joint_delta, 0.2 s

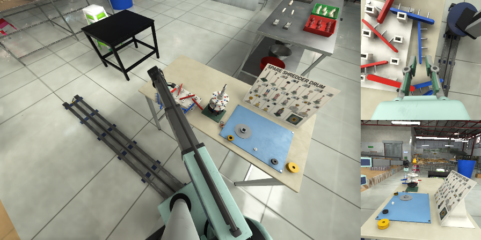R joints -81 87 203 203 -19 -111 -46, 240 753 64, 24 -44 -86, -83 -55 5, 22. Torso joints 668. Base. Camera -10 226 783, 26 42 -87, 85 -53 0

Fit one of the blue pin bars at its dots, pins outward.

R499493500500495508505500 B500500500
